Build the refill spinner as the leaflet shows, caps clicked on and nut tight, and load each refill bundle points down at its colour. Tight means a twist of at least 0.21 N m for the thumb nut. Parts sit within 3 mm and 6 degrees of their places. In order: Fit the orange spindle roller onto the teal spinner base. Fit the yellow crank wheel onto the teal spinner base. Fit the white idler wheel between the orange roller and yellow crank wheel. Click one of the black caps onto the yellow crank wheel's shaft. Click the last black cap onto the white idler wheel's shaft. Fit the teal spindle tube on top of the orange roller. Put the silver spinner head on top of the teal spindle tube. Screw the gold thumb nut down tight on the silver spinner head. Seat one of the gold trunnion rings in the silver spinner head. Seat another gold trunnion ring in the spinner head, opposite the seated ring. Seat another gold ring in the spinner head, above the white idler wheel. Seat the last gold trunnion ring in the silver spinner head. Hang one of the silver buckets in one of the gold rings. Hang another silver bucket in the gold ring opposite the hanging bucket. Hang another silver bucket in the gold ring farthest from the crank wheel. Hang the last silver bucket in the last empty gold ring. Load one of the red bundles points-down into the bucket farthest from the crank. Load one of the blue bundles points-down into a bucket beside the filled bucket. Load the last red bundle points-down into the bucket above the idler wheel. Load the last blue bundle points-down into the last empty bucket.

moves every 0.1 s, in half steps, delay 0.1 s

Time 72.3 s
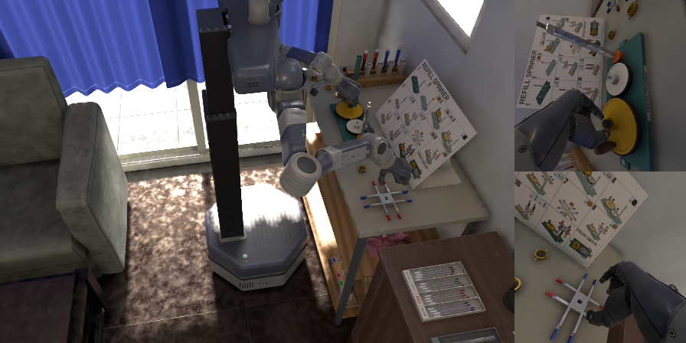C549 R609791491500600499599500516040t515509624i515584626m507544574r490541566l478539559e522722439 L590799604530588536424500565012t515473625i515436625m506455563r490457556l478459551e509775663

L494468557494476504500i500494500m500501507r500502507l501502506
L494486578490470505500m500500506r500500504l501501503
L492506590489468507500m500500506r500500502
L487518586489468507500m500500502r500500502l500500502
L483524579488470505500m500500502
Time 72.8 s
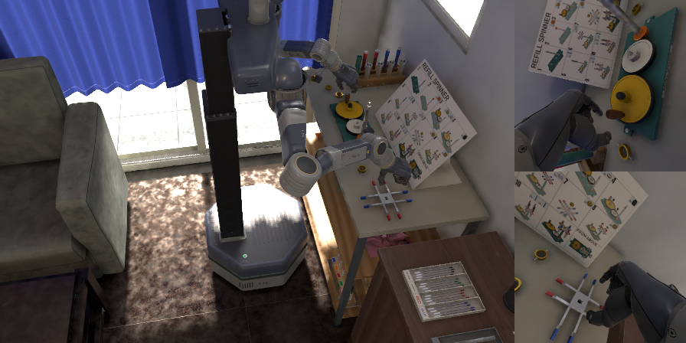C549 R609791491500600499599500516040t515509624i515584626m507544574r490541566l478539559e522722439 L588796623517592534410500544020t515478624i515429625m506456572r490459562l479461556e502774665

L480526575486470504500m500500502r500500502
L480526575488468505500r500500502l500500502
L482524570488468505500m500500502
L485518567489468503500r500501501
L489510568487468500500r500501501
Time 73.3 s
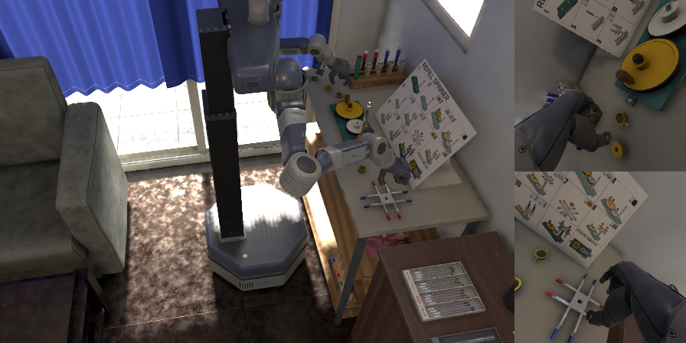C549 R609791491500600499599500516040t515509624i515584626m507544574r490541566l478539559e522722439 L583803643504597525401500515020t515478624i515428625m507457574r490459565l478461559e487774663

L496502570487470500500l501500500
L510492575487470500500
L523486579485472500500
L538484579485480500500e538482533
L550482579488486498500e547472544
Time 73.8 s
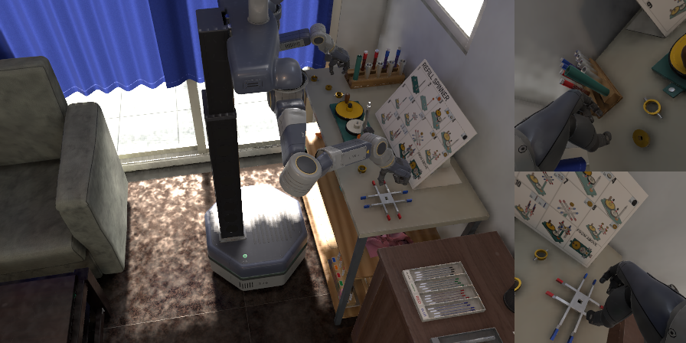C549 R609791491500600499599500516040t515509624i515584626m507544574r490541566l478539559e522722439 L586802663498599512401500487020t515478625i515428625m507457574r490460566l479461559e486774663

L556488579489498496500e545466544
L551500577489510496500
L529516566490520497500
L509530551494526498500
L495536528497520497500
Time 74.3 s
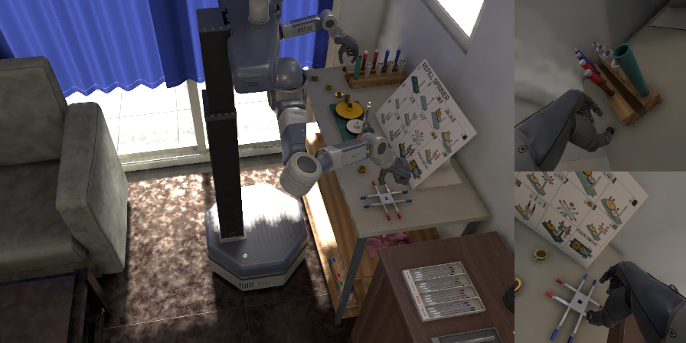C549 R609791491500600499599500516040t515509624i515584626m507544574r490541566l478539559e522722439 L598803683499600501400499494020t515478625i515428625m507457574r490460566l479461559e496765674

L491532510499510497500
L493520502500504500500
L498506499500502500500
L499500497
hold
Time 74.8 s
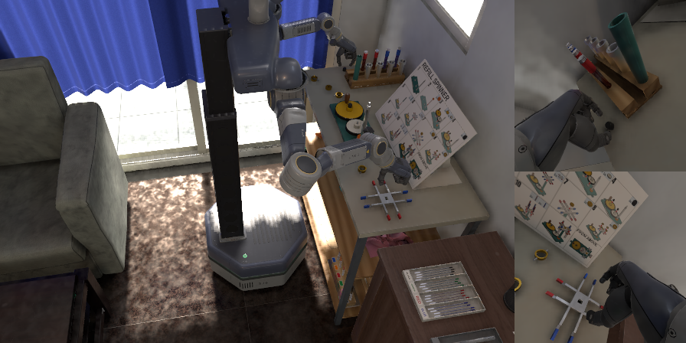C549 R609791491500600499599500516040t515509624i515584626m507544574r490541566l478539559e522722439 L597808685500600500400500502020t515478625i515428625m507457574r490460566l479461559e496766673

hold
L499512497t500495500i500503500
L499526497i500504500
L499524497t500495500
L500516500t500495500i500504500
L498508499t500496500i500504500
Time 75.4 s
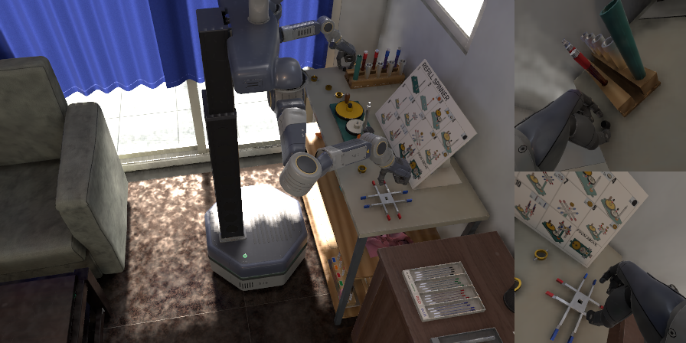C549 R609791491500600499599500516040t515509624i515584626m507544574r490541566l478539559e522722439 L597813685500600500400500502014t515473625i515432625m507457574r490460566l479461559e496767672

L498502499t500496500i500504500
Lt500496500i500504500
Lt499496500i500504500
Lt499495500i500504500
Lt500497499i500503499
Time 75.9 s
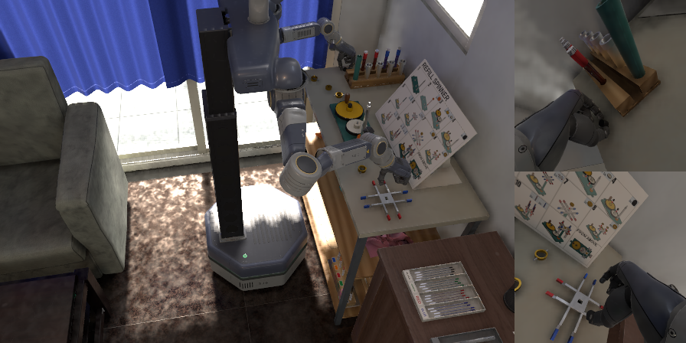C549 R609791491500600499599500516040t515509624i515584626m507544574r490541566l478539559e522722439 L597814685500600500400500502006t515468625i515437625m507457574r490460566l479461559e496768671

Lt501492497i501508497m500500498r500500498l500500499
Lt502486495i502514495m500500497r500500497l500500497
L497496501t502485494i503514495m500500497r500500497
L494482504500496500500t502485495m500500497r500500497l501500497
L486468506500492500500i502514495m500500497r500500497e487490508
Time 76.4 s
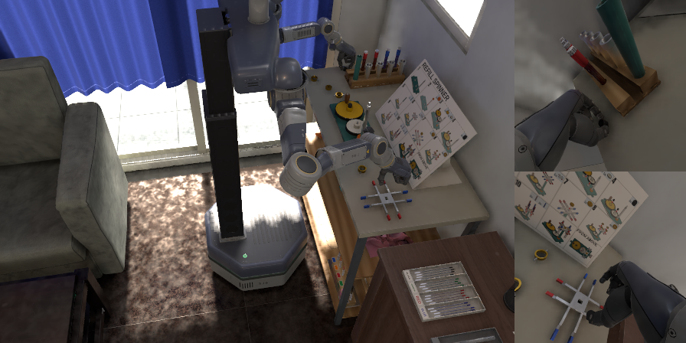C549 R609791491500600499599500516040t515509624i515584626m507544574r490541566l478539559e522722439 L597814685500600500400500502003t515466624i516438625m507456572r490460564l479461557e496768671

L463470498500482500500m500500497r500500497l501499498
L440478483500474500500m500500497r500500497l500500498
L439492447498474499500
L451502417500478500500m500500497r500499497l500500498
L465500400499484502500e475542435
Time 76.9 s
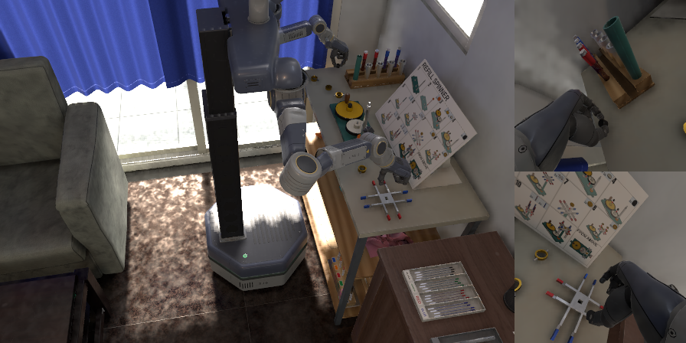C549 R609791491500600499599500516040t515509624i515584626m507544574r490541566l478539559e522722439 L587808680501600500401501484003t515465624i515438625m507456568r490460559l479460554e485772665

L475492393499490502500m500500497l500499498e487532443
L482486393500494500500e493524456
L485480396m500499498r499499499l500499499e496502492
L486472399499504502500e505480537
L486466399499508502500e523472554
